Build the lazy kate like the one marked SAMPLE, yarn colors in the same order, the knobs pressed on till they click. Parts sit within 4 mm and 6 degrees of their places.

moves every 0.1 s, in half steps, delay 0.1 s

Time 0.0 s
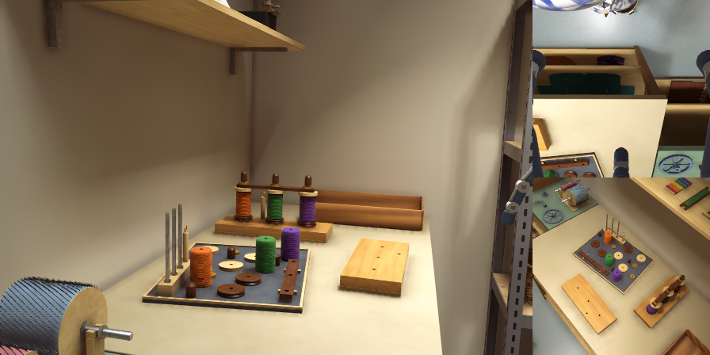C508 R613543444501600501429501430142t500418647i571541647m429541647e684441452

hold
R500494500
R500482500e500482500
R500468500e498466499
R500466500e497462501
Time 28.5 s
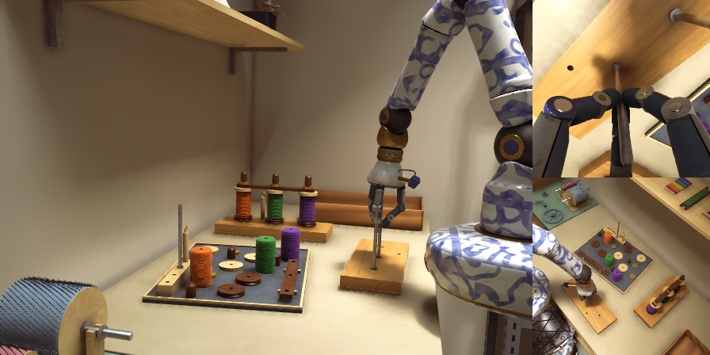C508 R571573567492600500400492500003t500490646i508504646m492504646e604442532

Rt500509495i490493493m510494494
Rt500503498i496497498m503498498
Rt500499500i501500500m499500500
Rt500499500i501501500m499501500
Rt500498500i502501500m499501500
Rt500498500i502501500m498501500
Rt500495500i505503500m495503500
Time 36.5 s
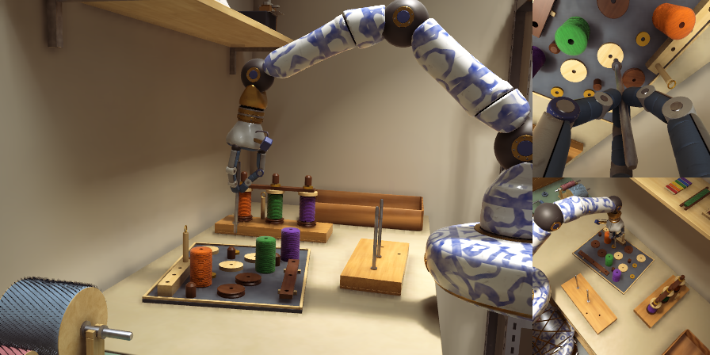C508 R489551553486599503401486500002t500492646i509505646m492505647e571459530

R607490545498500495500
R607490545498500495500
R607490545
R605488544500500496500
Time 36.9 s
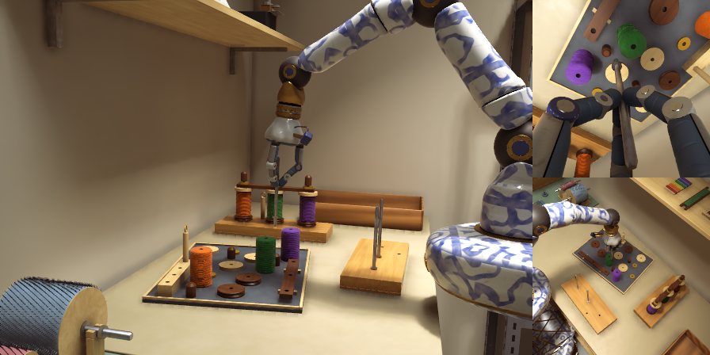C508 R514548564488599502401488500002t500492646i509505646m492505647e589447531

R605488544498500495500
R604488546499500493500
R604490546
R604490546500500496500
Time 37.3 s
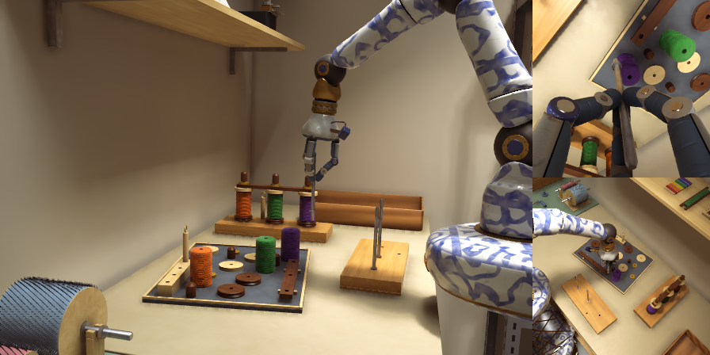C508 R533546572490600502400490500002t500492646i509505646m492505647e598443530

R607492545500500496500
R605502544500500496500
R601516544500500496500
R597534543
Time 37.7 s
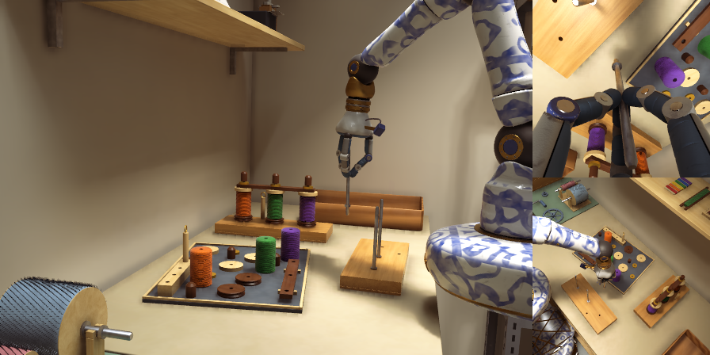C508 R556545581492600502400492500002t500492646i509505646m492505647e607440528

R588552539
R572562529
R554560521
R533548514
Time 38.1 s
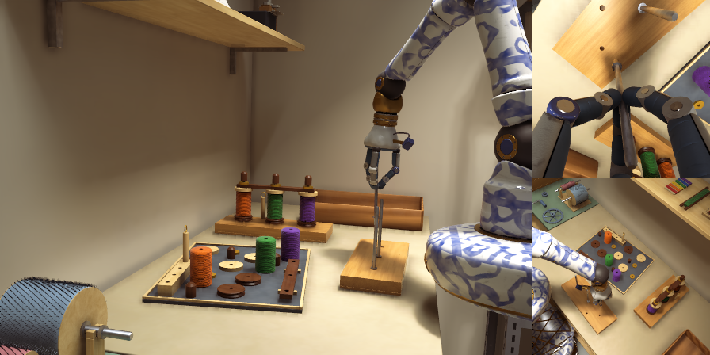C508 R575556589493600501400493500002t500492646i509505646m492505647e610442535

R520532509501500498500
R509516504
hold
Rt501512494i483491489
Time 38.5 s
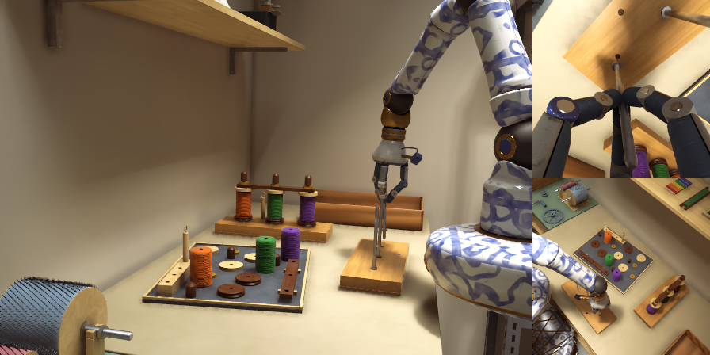C508 R579562591494600501400494500002t500492646i509505646m492505647e610443537

hold
hold
R501504498501500503500
R501508498500500504500
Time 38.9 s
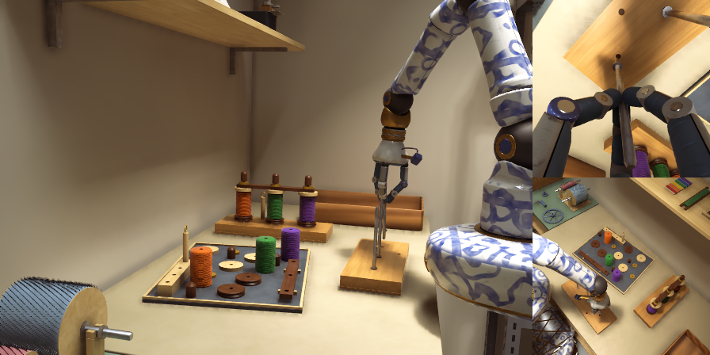C508 R579562591494600501400494500002t500492646i509505646m492505647e610443537

R503510499500502504500
R502508501500500504500
hold
hold
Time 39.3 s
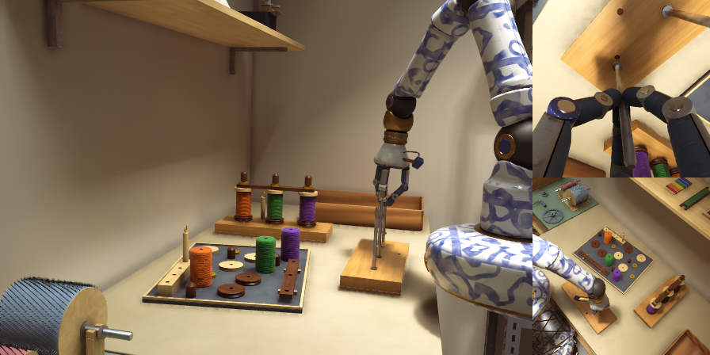C508 R579564591491600501400491500002t500492646i509505646m492505647e610443538

hold
R501508498502500501500
R499516497504502502500
R499518497504502502500
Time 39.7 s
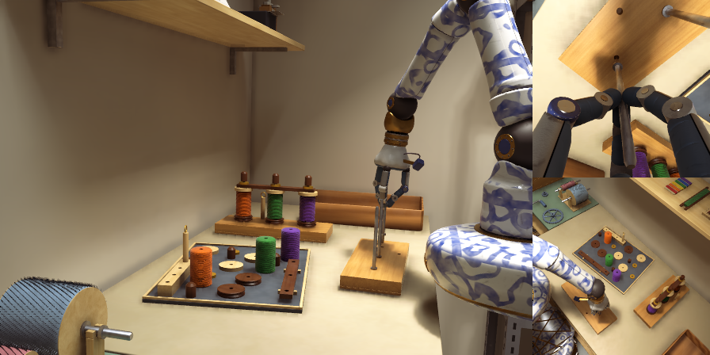C508 R579566590490599503401490500002t500492646i509505646m492505647e610444539

R500516500
R502514501
R500512500
hold
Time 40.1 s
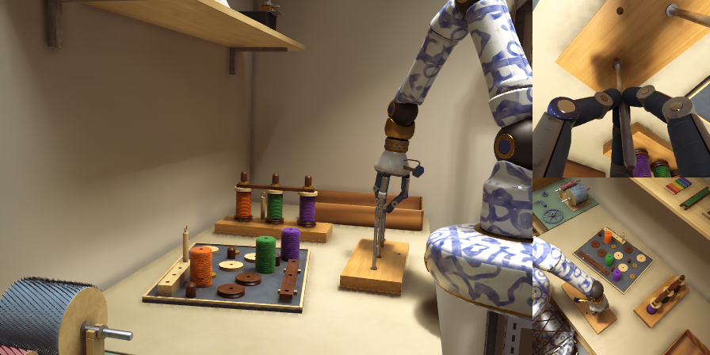C508 R579569590490599504401490501002t500492646i509505646m492505647e610444540

hold
hold
R500508500e505504509
R500518500t501512493m515490489
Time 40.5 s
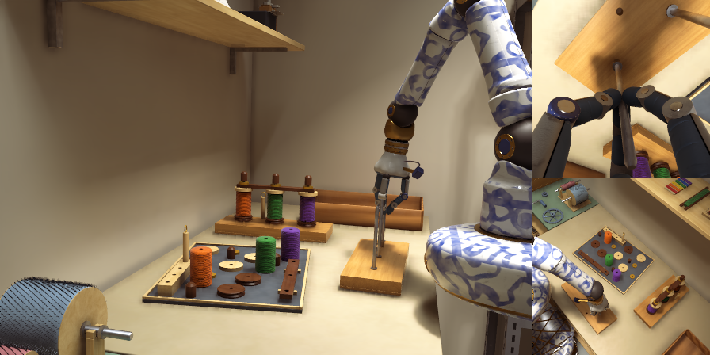C508 R579569590490599504401490501002t500492646i509505646m492505647e609445541

R502520501t501512493
R500516500t501512493
R500508500t501512494
Rt501512494
